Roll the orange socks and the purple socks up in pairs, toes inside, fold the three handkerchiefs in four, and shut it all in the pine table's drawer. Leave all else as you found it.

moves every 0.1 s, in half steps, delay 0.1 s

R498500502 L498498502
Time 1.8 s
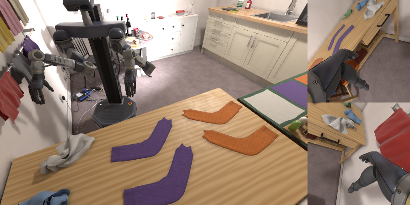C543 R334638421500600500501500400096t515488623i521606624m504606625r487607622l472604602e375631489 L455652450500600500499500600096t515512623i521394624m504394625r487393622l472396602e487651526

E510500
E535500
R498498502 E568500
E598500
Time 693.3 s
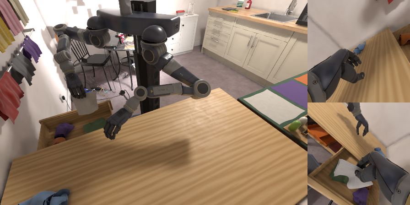C543 R391638420505600492554490417000t516542622i520556625m504557624r488553622l472555609e344575515 L447646355471591469562542566030t515476624i521431625m504431625r487430622l473429610e557615397

R496562512501498502500e501526497
R496560512501496502500
R498554511502496503500
R500544507502498503500
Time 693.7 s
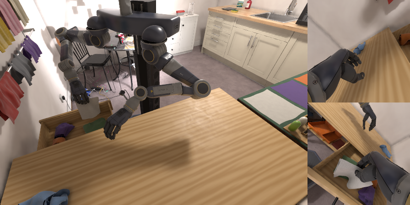C543 R390652422505600494556493418000t516542622i520556625m504557624r488553622l472555609e344581515 L447646355471591469562542566030t515476624i521431625m504431625r487430622l473429610e557615397

R501534504
R503524498501498502500
R508516490
R513510477500500500500
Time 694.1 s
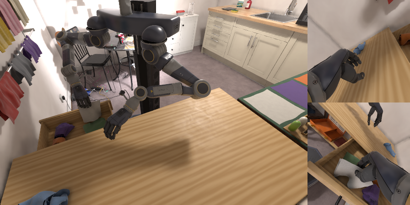C543 R390660423503600496558495419000t516542622i520556625m504557624r488553622l472555609e344585513 L447646355471591469562542566030t515476624i521431625m504431625r487430622l473429610e557615397

R517508469e488506455
R518508466
R518508466
R519508468
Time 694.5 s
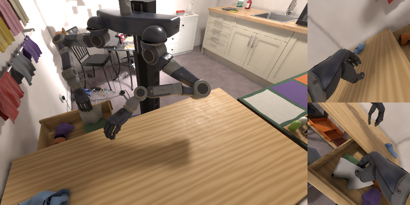C543 R393663417503600496558495419000t516542622i520556625m504557624r488553622l472555609e342587504 L447646355471591469562542566030t515476624i521431625m504431625r487430622l473429610e557615397

R517510469
R517512469
R515514468
R516514470
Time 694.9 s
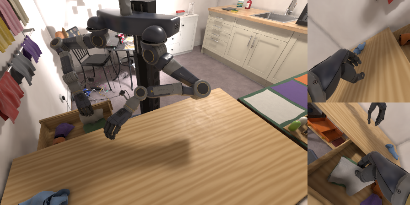C543 R396665409503600496558495419000t516542622i520556625m504557624r488553622l472555609e341591495 L447646355471591469562542566030t515476624i521431625m504431625r487430622l473429610e557615397

R516516470
R517518472497500499500e505518468
R515520473495502496500e506520474
R514524474495502496500
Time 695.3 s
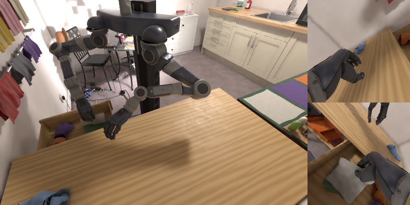C543 R400669402503600495558494419000t516542622i520556625m504557624r488553622l472555609e342595487 L447646355471591469562542566030t515476624i521431625m504431625r487430622l473429610e557615397

R512526475493502497500
R511528480493502497500
R509530484495502496500
R507530488496500498500
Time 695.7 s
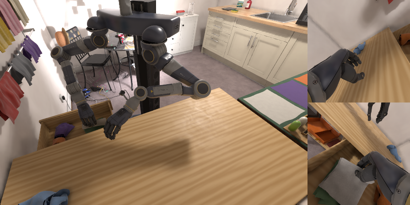C543 R402675396506599491556489418000t516542622i520557625m504557624r488553622l472555609e344601483 L447646355471591469562542566030t515476624i521431625m504431625r487430622l473429610e557615397

R506530491496500498500
R504532492496500498500
R504532495
R504528495497500499500
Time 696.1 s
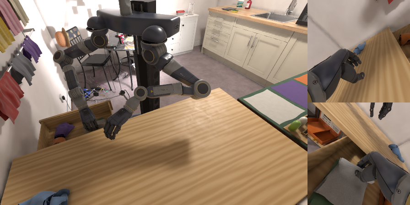C543 R403682393508599489556486418000t516542622i520557625m504557624r488553622l472555609e346606481 L447646355471591469562542566030t515476624i521431625m504431625r487430622l473429610e557615397

R502524496497500499500
R502516499
R501504502
hold
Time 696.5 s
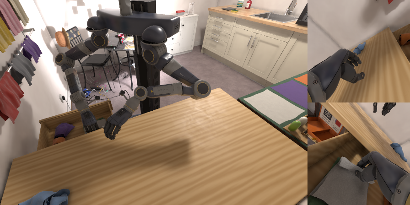C543 R404688392509599487556485418000t516542622i520557625m504557624r488553622l472555609e348610480 L447646355471591469562542566030t515476624i521431625m504431625r487430622l473429610e557615397

hold
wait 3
R500498500499500498500
hold
hold
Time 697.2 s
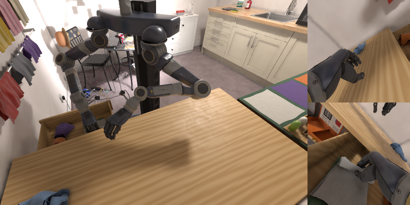C543 R404688392509599487556484419000t516542622i520557625m504557624r488553622l472555609e348610480 L447646355471591469562542566030t515476624i521431625m504431625r487430622l473429610e557615397

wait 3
Rt500504499m500499500l500501500
Rt500499501i500499500m500500501r500503500l500503500
Rt500492502i501504501m500504501r500508500l500506500
Rt500491502i501505501r500508500l500508500
Rt499491501i500505500r500506500
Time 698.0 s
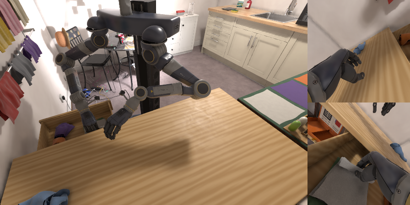C543 R404687392509599487556484419003t515539623i521557625m504558625r488556622l472558609e348610480 L447646355471591469562542566030t515476624i521431625m504431625r487430622l473429610e557615397

Rt499496500
Ri500501500m500501500
hold
Rt500498500i500502500m500503500r500503500l500503500
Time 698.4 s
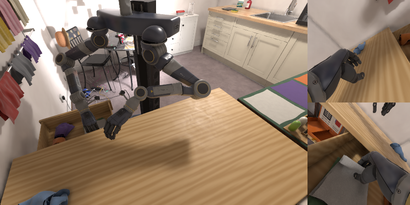C543 R404687392509599487556484419015t515532624i521562625m504561625r488562622l472564609e348610480 L447646355471591469562542566030t515476624i521431625m504431625r487430622l473429610e557615397

R503498501i500502500
R502498499t500497500i500502500
R502496496500502500500
R504494495500504500500i500501500m500501500
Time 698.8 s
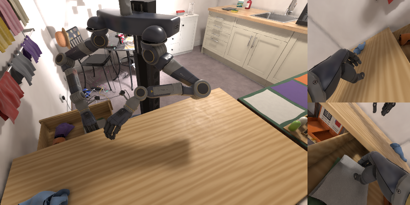C543 R404687392509599487556484419019t515530624i521564625m504564625r487565622l472567609e348610480 L447646355471591469562542566030t515476624i521431625m504431625r487430622l473429610e557615397

R507492493499504498500
R506492491i500501500r500501500l500501500
R504490492497502499500
R502486496e499496498
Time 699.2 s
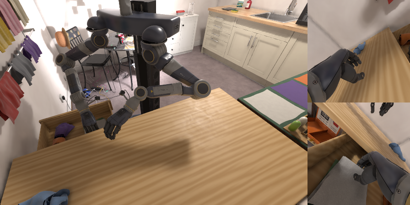C543 R405686390510599486554483417021t514529624i521565625m504565625r487565622l472567609e348610479 L447646355471591469562542566030t515476624i521431625m504431625r487430622l473429610e557615397

R500484500e497492499
R498482501500502500500e496490501
R498480504
R498476504
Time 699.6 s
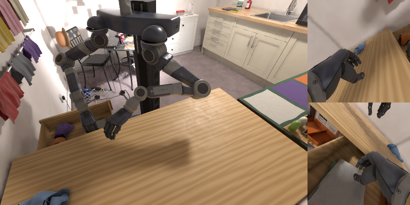C543 R405682389509598485553483417021t514529624i521565625m504565625r487566622l472568609e347609480 L447646355471591469562542566030t515476624i521431625m504431625r487430622l473429610e557615397

R498474504
R496470505
R493464507
R492460513
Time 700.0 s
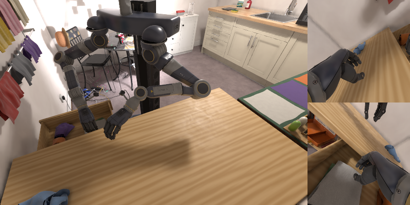C543 R404677390509598485552483417021t514529624i521565625m504565625r487566622l472568609e346607481 L447646355471591469562542566030t515476624i521431625m504431625r487430622l473429610e557615397

R490456517
R486452519
R485452520e485460520
R485454520
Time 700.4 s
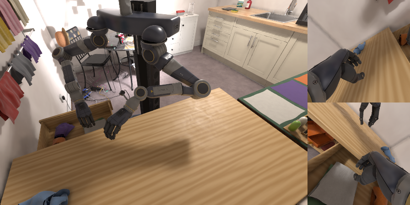C543 R402668393509598485552483417021t514529624i521565625m504565625r487566622l472568609e344601485 L447646355471591469562542566030t515476624i521431625m504431625r487430622l473429610e557615397

R485458517
R492470513
R497486507
hold
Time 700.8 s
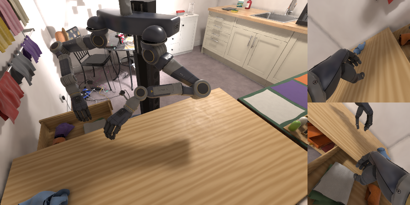C543 R399659396509598485552482417021t515529624i521565625m504565625r487566622l472568609e342594490 L447646355471591469562542566030t515476624i521431625m504431625r487430622l473429610e557615397

hold
hold
hold
R505488504500502500500t500499501 L486496480503496498500
R508476504500506500500i500501500m500501500l500501500 L472494459505492497500
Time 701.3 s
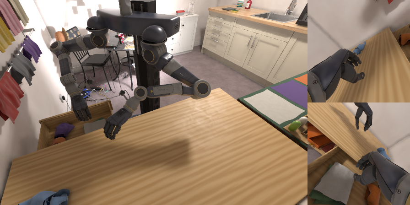C543 R398659396509598485552483417021t515529624i521565625m504565625r487566622l472568609e341594490 L447646355471591469562542566030t515476624i521431625m504431625r487430622l473429610e557615397

R507474503500508500500 L465494452507490495500
R508474504500508500500t501499500m500501500r500501500 L466492450507490495500
R509472506500508500500e498492504 L466492450505490497500e448494441
R509472506500508500500i500501500m500501500l500501500e498492501 L467492452505490497500
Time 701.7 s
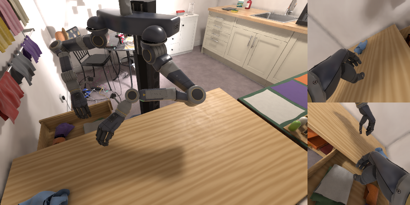C543 R400654397509599485548483414023t515528625i521566625m504566625r487566622l472569609e341593491 L440645345476593472559537572030t515476624i521431625m504431625r487430622l473429610e546616384

R508472504500508500500e499498503 L467492452505490497500
R508474504500510500500t500499500m500501500r500501500e499502503 L468492449505490497500
R509474506500508500500 L466492450507490495500
R509474506498508501500i500501500m500501500l500501500 L467492452507490495500
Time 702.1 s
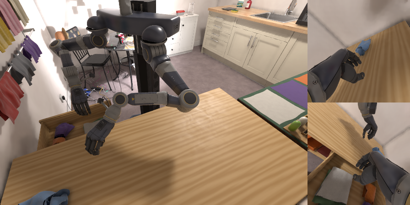C543 R402648398508598485542483411025t515527625i521567625m504567625r487567622l472569609e341592492 L432643334481595475554532578030t515476624i521431625m504431625r487430622l473429610e535613373

R508472504498508501500 L467492452505490497500
R509472506500508500500t500499500r500501500 L467490452505490497500e447478466
R508474504500508500500 L467492452505490497500e446472467
R508474504500508500500i500501500m500501500l500501500 L468492449505490497500
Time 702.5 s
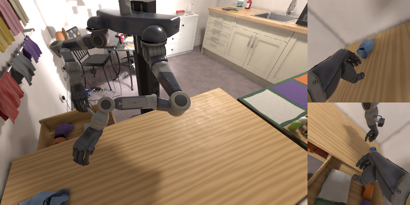C543 R403642398506598484537482409027t515526625i521568625m504568625r487568622l472570609e341593492 L425642323486597479549525583030t515476624i521431625m504431625r487430622l473429610e524609365

R509474506500508500500 L468492449505490497500
R509474506500508500500t500499500r500501500 L467492452505490497500
R509472506500508500500 L467492452505490497500
R509472506500508500500t500499500l500501500 L467492452507490495500e440472483
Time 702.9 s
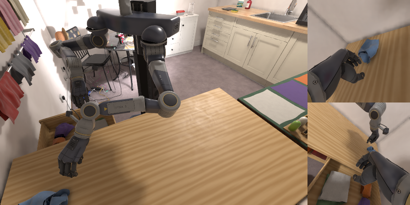C543 R405637399506598483531482406028t515525625i521569625m504569625r487569622l472571609e341593491 L417641312490598482543520588030t515476624i521431625m504431625r487430622l473429610e512604360

R509474506500508500500 L468492449507490495500e437468485
R508476504500508500500 L470490453505490497500e438476491
R507484503 L482494474e461486495
hold
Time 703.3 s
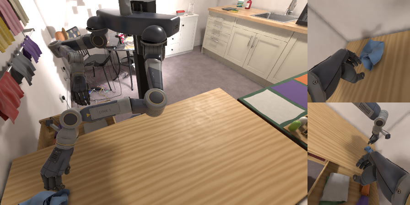C543 R406631400505598483525482405029t515525625i521569625m504569625r487570622l472572609e341591489 L410639301495599487537514592030t515476624i521431625m504431625r487430622l473429610e498598357

hold
hold
B501500499
B508500499
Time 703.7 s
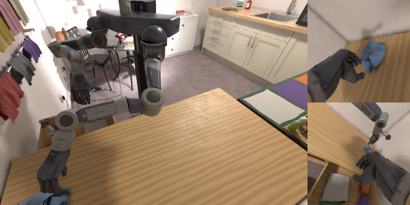C543 R407630400505598483524482405029t515525625i521569625m504569625r487570622l472572609e341591488 L409639300495599487537514592030t515476624i521431625m504431625r487430622l473429610e497597357

B520500500
B532500500
B539500500
B540500500
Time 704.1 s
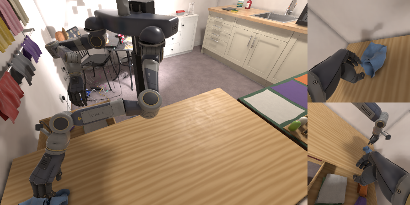C543 R402630394504598483524482405029t515525625i521569625m504569625r487570622l472572609e336591482 L405639294495599487537514592030t515476624i521431625m504431625r487430622l473429610e492597350

L501498502 B534500500
B522500500
hold
hold
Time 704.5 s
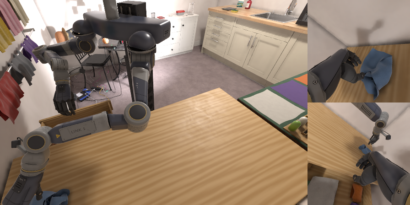C543 R393631381505599484524483405029t515525625i521569625m504569625r487570622l472572609e328591470 L395640281495599488537513592030t515476624i521431625m504431625r487430622l473429610e484597338

hold
hold
hold
hold
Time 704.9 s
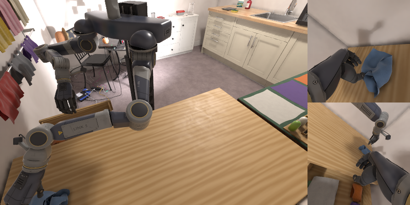C543 R394630383504598483524482405029t515525625i521569625m504569625r487570622l472572609e328591470 L397638283495599487537514592030t515476624i521431625m504431625r487430622l473429610e484597338

hold
hold
hold
hold
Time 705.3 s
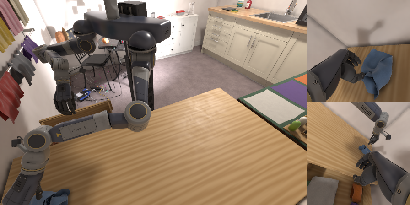C543 R394630382505598483524483405029t515525625i521569625m504569625r487570622l472572609e328591470 L396639282495599487537514592030t515476624i521431625m504431625r487430622l473429610e484597338

L506504508500488500500
L509510516500474500500t500498500r500501500
L510512522500470500500t500499500
L513510525500470500500
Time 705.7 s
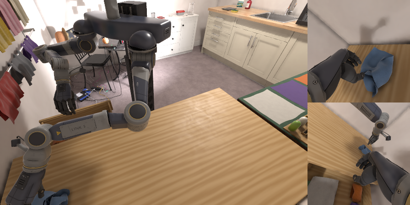C543 R394630382505598483524483405029t515525625i521569625m504569625r487570622l472572609e328591470 L397640283496599487528514595029t515475624i521431625m504431625r487430622l473429610e483598339

L515512526500470500500m500501500
L516512528500470500500t500499500m501500500l500501500
L516514528500472500500t500501500i500501500m500501500e482504502
L516514528500472500500t500499500i500499500m500500501r500501500
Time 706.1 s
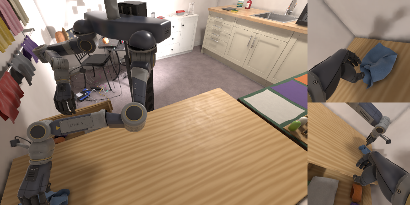C543 R394630382505598483524483405029t515525625i521569625m504569625r487570622l472572609e328591470 L400643289499599486505514599028t515474624i521431625m504431625r487431622l473429610e480601340

L515514526499470498500t500501500i500501500m500501500
L514516527501470497500t500499500
L514516524502470499500t500501500
L513516523500470500500t500499500i500499500
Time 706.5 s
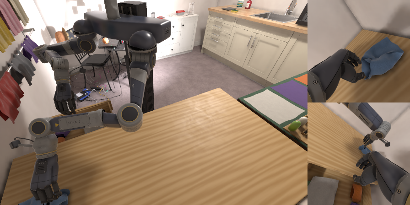C543 R394630382505598483524483405029t515525625i521569625m504569625r487570622l472572609e328591470 L404647294503599486483514598028t515474624i521432625m504432625r487432622l472429610e476603341

L512516518500470500500i500501500
L510516515500472500500i500499500l500501500
L506518513500472500500t500495499i500502500m500501500
L504518509500472500500t500499500i500501500e465500509
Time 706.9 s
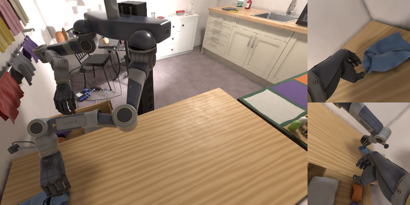C543 R393630382505598483524483405029t515525625i521569625m504569625r487570622l472572609e328591470 L406650298505599487462514591027t515474624i521432625m504432625r487432622l472430610e471605343

L502518503500482500500t500501500
L503516501
L503520501
L500520500
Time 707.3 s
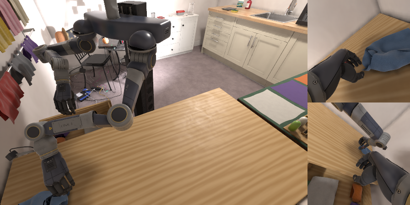C543 R393630382505598483524482405029t515525625i521569625m504569625r487570622l472572609e328591470 L406655299507599488450514585025t515473624i521433625m504433625r487432622l472430610e466606345

L500522500
L501522502
L501518502
L500514500
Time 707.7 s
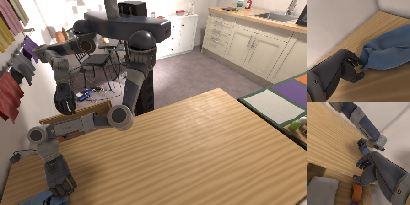C543 R393630382505598483524482405029t515525625i521569625m504569625r487570622l472572609e328591470 L406660299507599488450514585026t515474624i521433625m504433625r487432622l472430610e466608346

L501508502
hold
L503500501
hold
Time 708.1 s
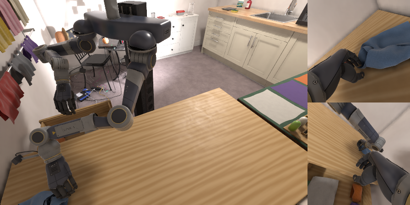C543 R393630382505598483524482405029t515525625i521569625m504569625r487570622l472572609e328591470 L406662299507599488450514586026t515474624i521433625m504433625r487432622l472430610e466609346

Li500499500r500503500l500503500
Lt500496499i500502500m500501500r500506500l500505500
Lt500498500m500502500r500502500l500501500
Lt500497500m500501500r500503500l500503500
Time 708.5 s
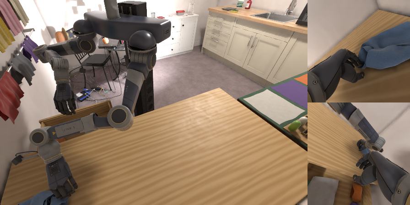C543 R393630382505598483524482405029t515525625i521569625m504569625r487570622l472572609e328591470 L406662299507599488450514585025t515473624i521433625m504433625r487434622l472433610e466609346

Li500502500m500503500r501500500l500500499
L502498499t500498500m500501500r500504500l500504500
Lt501494498i500504499m500502499r500504500l500504500
Lt500499500i500501500m499500500l500503500
